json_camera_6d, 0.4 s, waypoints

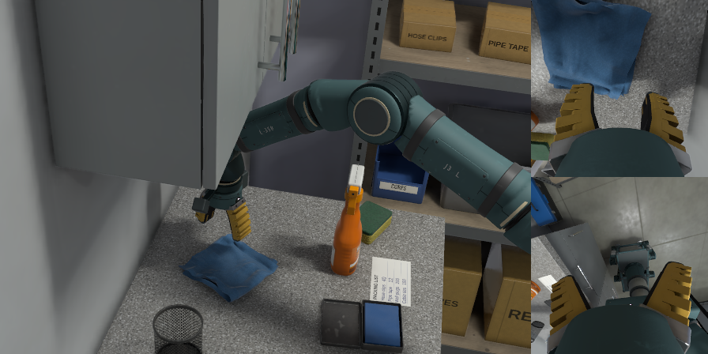R 674 -23 1468, -5 81 59, 95 22 -22, 87. L -83 93 1567, -5 81 59, -80 -38 46, 62. Camera 1058, 5 -81 -59
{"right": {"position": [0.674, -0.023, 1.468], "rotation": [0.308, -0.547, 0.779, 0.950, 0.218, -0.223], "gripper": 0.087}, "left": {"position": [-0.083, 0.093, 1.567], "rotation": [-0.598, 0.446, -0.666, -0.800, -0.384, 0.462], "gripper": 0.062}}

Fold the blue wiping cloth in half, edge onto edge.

{"right": {"position": [0.674, -0.023, 1.468], "rotation": [0.308, -0.547, 0.779, 0.950, 0.218, -0.222], "gripper": 0.087}, "left": {"position": [-0.078, 0.091, 1.570], "rotation": [-0.194, 0.568, -0.800, -0.980, -0.153, 0.130], "gripper": 0.060}}
